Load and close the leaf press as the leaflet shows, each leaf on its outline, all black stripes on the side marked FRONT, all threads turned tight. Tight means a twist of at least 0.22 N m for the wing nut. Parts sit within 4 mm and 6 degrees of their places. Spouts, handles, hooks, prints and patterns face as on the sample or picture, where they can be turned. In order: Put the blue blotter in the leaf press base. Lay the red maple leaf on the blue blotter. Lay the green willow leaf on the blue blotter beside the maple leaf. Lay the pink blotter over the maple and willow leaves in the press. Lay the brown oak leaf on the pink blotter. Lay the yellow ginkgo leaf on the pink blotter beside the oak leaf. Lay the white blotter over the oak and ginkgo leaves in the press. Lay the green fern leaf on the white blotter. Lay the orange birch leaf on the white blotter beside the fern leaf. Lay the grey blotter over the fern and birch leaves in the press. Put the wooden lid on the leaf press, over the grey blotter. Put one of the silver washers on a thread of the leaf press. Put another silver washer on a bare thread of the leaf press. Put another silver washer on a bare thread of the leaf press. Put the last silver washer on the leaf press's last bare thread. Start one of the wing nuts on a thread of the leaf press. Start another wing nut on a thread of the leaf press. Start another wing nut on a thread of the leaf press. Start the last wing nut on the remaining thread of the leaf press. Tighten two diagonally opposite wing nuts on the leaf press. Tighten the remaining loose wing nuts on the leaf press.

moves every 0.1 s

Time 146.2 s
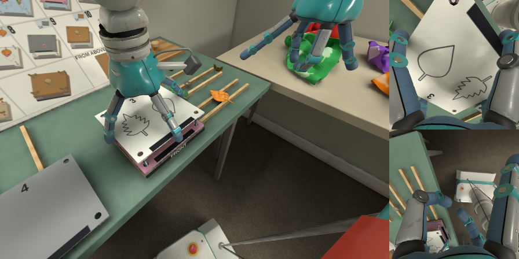C550 R545535324500600500481500402015t500486612i592500612m500514611r405500609e616466320 L477554309500600500573500431126t500584616i584500616m500416616r415500615e423476266 E470550

L501505499
L500504499
L500504499
L500504500
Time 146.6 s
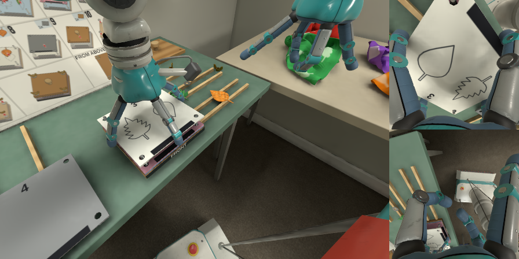C550 R545535324500600500481500402015t500486612i592500612m500514611r405500609e616466320 L477557309500600500573500431126t500584616i584500616m500416616r415500615e424478266 E470550

L500505500
L500505499
L501504499
L501504500
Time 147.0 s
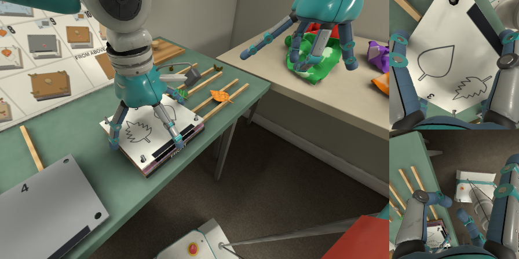C550 R545535324500600500481500402015t500486612i592500612m500514611r405500609e616466320 L477560309500600500573500431126t500584616i584500616m500416616r415500615e424479265 E470550

L500504500
L500504499
L500504499
hold
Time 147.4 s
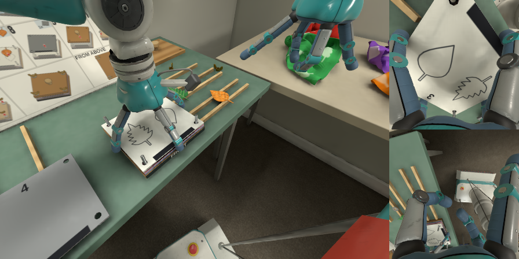C550 R545535324500600500481500402015t500486612i592500612m500514611r405500609e616466320 L477562309500600500572500431126t500584616i584500616m500416616r415500615e425481265 E470550

hold
Li498501501m500503502r502501501
Lt500499501i499500501m500501501r501500501
Lt500501500i501500500m500499500r499500500
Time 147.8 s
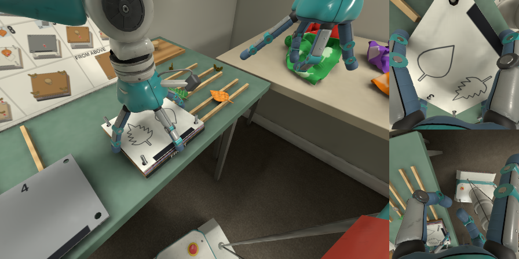C550 R545535324500600500481500402015t500486612i592500612m500514611r405500609e616466320 L477562309500600500572500431126t500584616i585500616m500415615r415500615e425481265 E470550

Lt500502499i502500499m500499499r498500499
Lt500503498i503500498m500497498r497500498
Lt500503497i503500497r497500497
Li503500497m500497498
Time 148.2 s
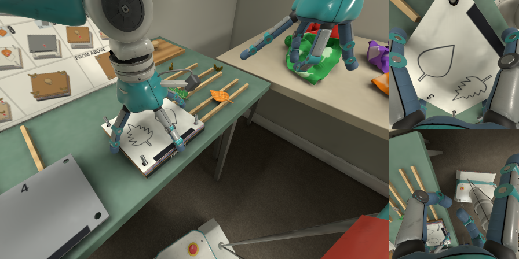C550 R545535324500600500481500402015t500486612i592500612m500514611r405500609e616466320 L477562309500600500572500431126t500587614i587500614m500413614r412500613e425481265 E470550

Lt500502498i503500498m500498498r498500498
Lt500502499m500498498
Lt500502499
hold
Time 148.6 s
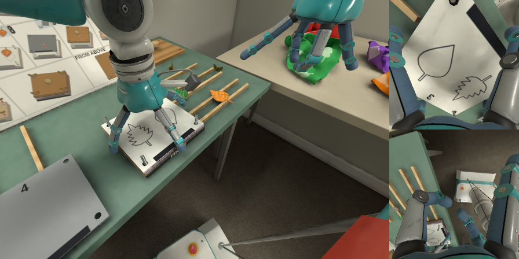C550 R545535324500600500481500402015t500486612i592500612m500514611r405500609e616466320 L477562309500600500573500431126t500589612i590500612m500411612r411500612e425481265 E470550

hold
L501488499
R499499499500498500500 L501476500
R494500500500491500500 L500462500
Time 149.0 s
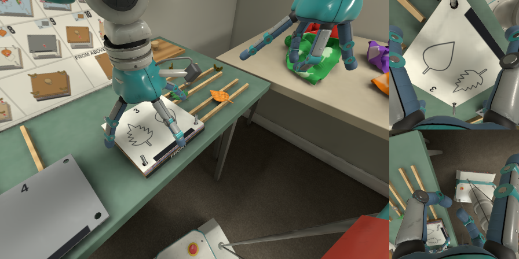C550 R544535324500600500483500402015t500486612i592500612m500514611r405500609e616466320 L477557309500600500573500431126t500590612i590500612m500411612r411500612e424478266 E470550

R488501502500483500500 L499451498
R480502504500472500500 L494444494
R474503505500463500500 L486444487
R469504506500456500500 L474455476500499500500
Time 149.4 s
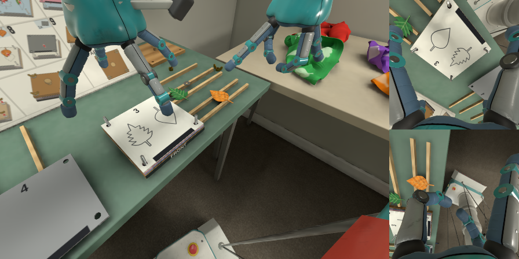C550 R535536326500600499529499404015t500486612i592500612m500514611r405500609e609473325 L472533305500600501573500431126t500590612i590500612m500411612r411500612e416464265 E470550

R466505507500452500500e466513519 L464469467
R464505507500451500500 L457484461499499500500
R464505507500451500500 L455494458499499500500
R466505506500450501500 L455499457499498500500
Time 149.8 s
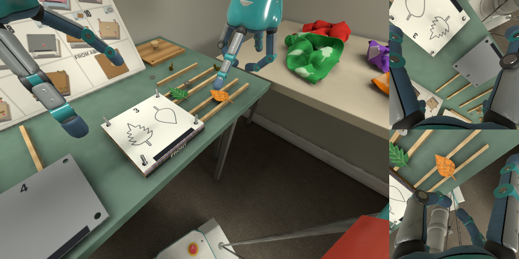C550 R521538329500600499581499441015t500486612i592500612m500514611r405500609e594478333 L456527290500600500574500432126t500590612i590500612m500411612r411500612e396457253 E470550

R466505506500450501500 L454499457
R465504507501450500500 L454499458500499500500
R465504507501451500500 L454499458500499500500
R466505507500451500500 L454499458499499501500
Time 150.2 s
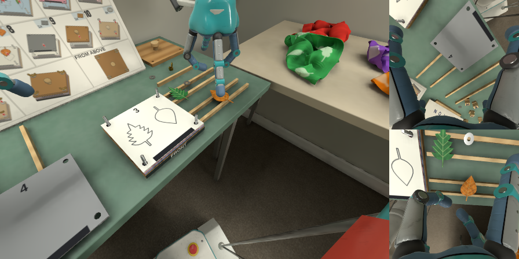C550 R504541332500600500598500520015t500486612i592500612m500514611r405500609e578481337 L434527270501600501575500434126t500590612i590500612m500411612r411500612e377455233 E470550

R467508507500451500500 L455499458499498501500
R470518506500457501500 L455499458e476489436
R476528504500465501500 L454499458500499500500e482487431
R487530502500479500500 L454498458e490487430
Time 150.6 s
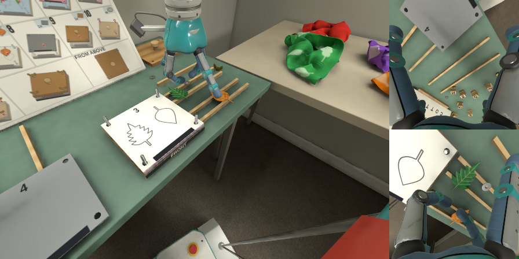C550 R493549334500600500574500568015t500486612i592500612m500514611r405500609e565484337 L416527254500600500576500435126t500590612i590500612m500411612r411500612e367451205 E470550

R497526500 L455500459500498500500
R501518499 L461506464
R501509499 L470513472499499501500
R500503500 L483516485
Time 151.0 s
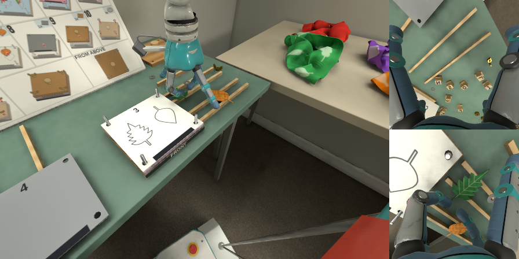C550 R492558335500600500569500572015t500486612i592500612m500514611r405500609e563488336 L400530239500600500577500437126t500590612i590500612m500411612r411500612e367448181 E470550

R500501500 L493515494
L499508498
hold
hold
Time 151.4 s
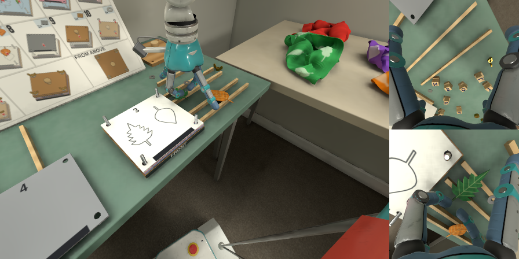C550 R492558334500600500569500572015t500486612i592500612m500514611r405500609e563488336 L398534238500600500578500437126t500590612i590500612m500411612r411500612e367449180 E470550

L500499500
hold
hold
R501505499
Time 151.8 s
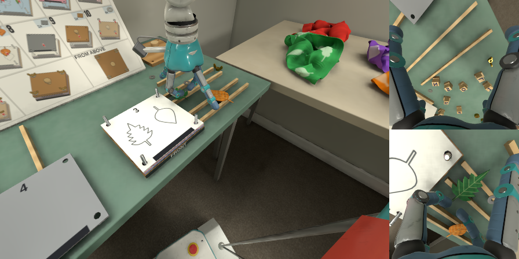C550 R492558334500600500569500572015t500486612i592500612m500514611r405500609e563488336 L398534238500600500578500437126t500590612i590500612m500411612r411500612e367449180 E470550

R501511499
R501512499
R500508500
R501504499
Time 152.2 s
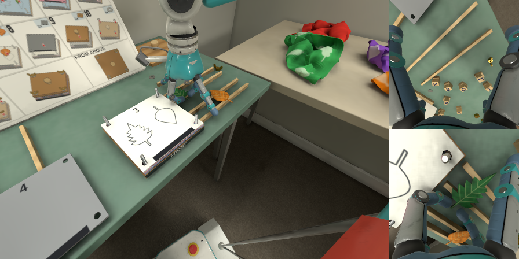C550 R492563334500600500569500572015t500486612i592500612m500514611r405500609e562491335 L398534238500600500578500437126t500590612i590500612m500411612r411500612e367449180 E470550

hold
hold
R500498500t500504500m500496500r499500499
Rt500505500m500495500
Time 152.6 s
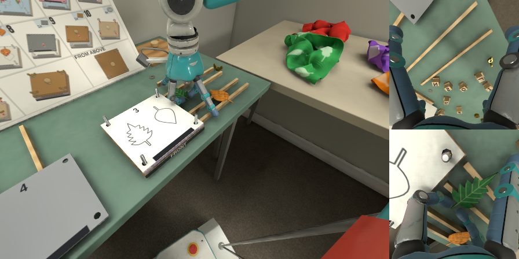C550 R492563334500600500569500572012t500488612i592500612m500513611r405500610e562491335 L398534238500600500578500437126t500590612i590500612m500411612r411500612e367449180 E470550

Rt500505500m500495500
Rt500506500m500495500
Rt500505500m500495500
Rt500506500m500495500
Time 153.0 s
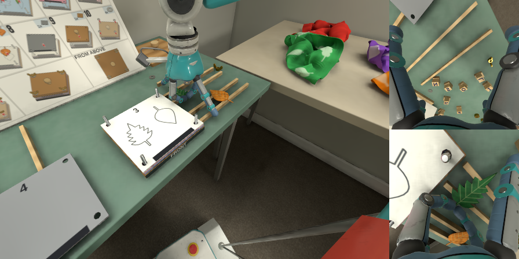C550 R492563334500600500569500572000t500494612i592500612m500507612r405500610e562491335 L398534238500600500578500437126t500590612i590500612m500411612r411500612e367449180 E470550

Rt500501499m500498499
Rt500503498i503500498m500495497r500500499
Rt500503497i501500500m500495496r502500502
Rt500504497i498500501m500494496r503500503
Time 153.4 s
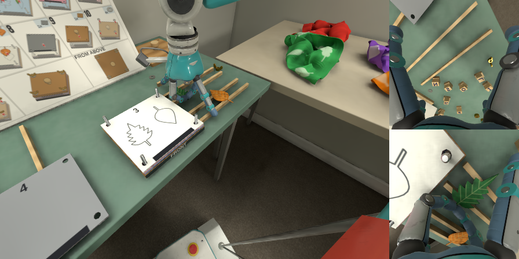C550 R492563334500600500569500572000t500495612i593500611m500506612r407500612e562491335 L398534238500600500578500437126t500590612i590500612m500411612r411500612e367449180 E470550

Ri497500503r503500502
R500498499i497500502r503500502 Lt500496503i497500501m500503503r504500503
R500491499i499500501 Li497500502
R500482500r505500503 Li497500502
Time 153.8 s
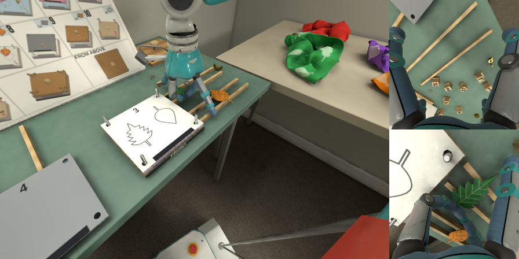C550 R492561334500600500569500572000t500495612i589500614m500506612r411500614e562490335 L398534238500600500578500437126t500587614i588500613m500413614r414500614e367449180 E470550

R501472500i497500502r505500503 Li496500502m500504502r504500502
R499464497i499500501r505500503 Lt500498501i495500503m500505502r504500502
R493461486 Lt500499501i497500502m500504502r502500501
R487465472501500501500i499500500r502500502 Lt500498501i497500502m500503502r502500502
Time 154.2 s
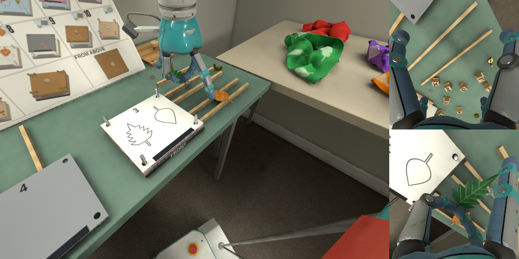C550 R491548332500600500569500572000t500495612i588500615m500506612r415500617e563484337 L398534238500600500578500437126t500585615i584500616m500417616r417500616e367449180 E470550

R481479458i500500499r502500501 Lr501500501
R478492450501500501500 Lt500501499i502500499m500497498r498500499
R475498445501500501500i497500502r501500500
R476501447501500501500
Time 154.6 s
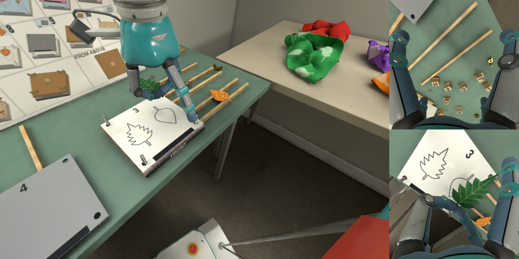C550 R480543309498600502569500572000t500495612i587500616m500506612r418500618e551485336 L398534238500600500578500437126t500585615i585500616m500416615r416500616e367449180 E470550

R479509454501499502500 Lt500501500m500498499r498500499
R485518465
R492523480
R498522493
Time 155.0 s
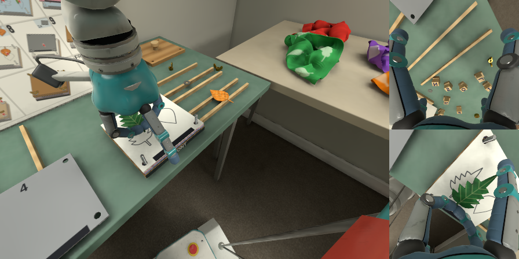C550 R475550297497600503569500573000t500495612i584500618m500506612r417500618e540492331 L398534238500600500578500437126t500586615i585500615m500414615r414500615e367449180 E470550

R500515499
R500508500
R500503500
R501501500
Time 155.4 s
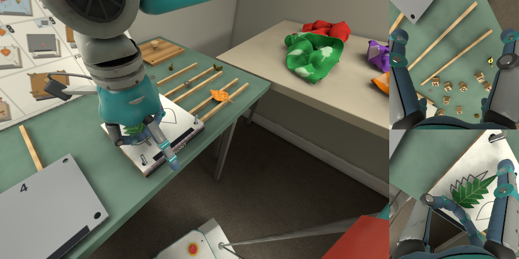C550 R475555296497600503569500573000t500495612i584500618m500506612r417500618e540494330 L398534238500600500578500437126t500586615i585500615m500414615r414500615e367449180 E470550

hold
hold
hold
R501504499
